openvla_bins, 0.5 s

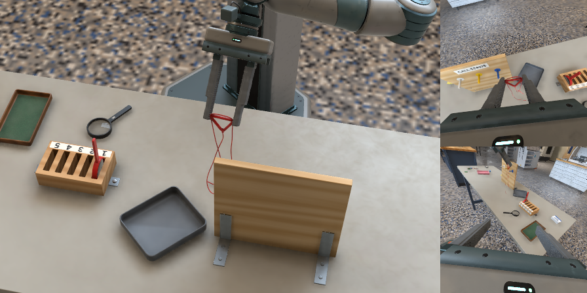R -455 -410 1761, 49 87 -6, -81 43 -41, 128. L 4 -59 1447, -22 97 11, -95 -24 21, 48. Camera 1322, 0 -65 -76

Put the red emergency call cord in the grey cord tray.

128 128 128 128 128 128 255 102 121 121 132 131 130 86
